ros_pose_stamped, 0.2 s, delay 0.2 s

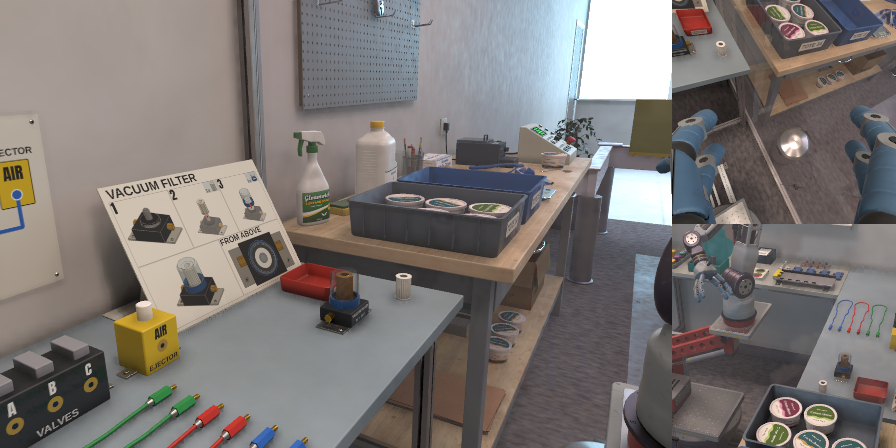R 300 -310 341, 56 -50 -66, -46 -85 25, 124, tips 18 -70 147, 18 70 147, -18 70 147, -18 -70 147. Camera 387 584 451, 49 -83 -27, -86 -50 -1
pose: {position: {x: 0.3001, y: -0.3096, z: 0.3409}, orientation: {x: 0.894, y: -0.176, z: 0.357, w: 0.209}}
gripper: {position: 0.1235}
thumb: {thumb_x: 0.0184, thumb_y: -0.0699, thumb_z: 0.1469}
index: {index_x: 0.0184, index_y: 0.0696, index_z: 0.1471}
middle: {middle_x: -0.0184, middle_y: 0.0696, middle_z: 0.1471}
ring: {ring_x: -0.0184, ring_y: -0.0696, ring_z: 0.1471}

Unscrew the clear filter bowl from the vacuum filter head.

pose: {position: {x: 0.3365, y: -0.3021, z: 0.3080}, orientation: {x: 0.909, y: -0.168, z: 0.374, w: 0.072}}
gripper: {position: 0.1086}
thumb: {thumb_x: 0.0184, thumb_y: -0.0672, thumb_z: 0.1469}
index: {index_x: 0.0184, index_y: 0.0640, index_z: 0.1471}
middle: {middle_x: -0.0184, middle_y: 0.0640, middle_z: 0.1471}
ring: {ring_x: -0.0184, ring_y: -0.0640, ring_z: 0.1471}
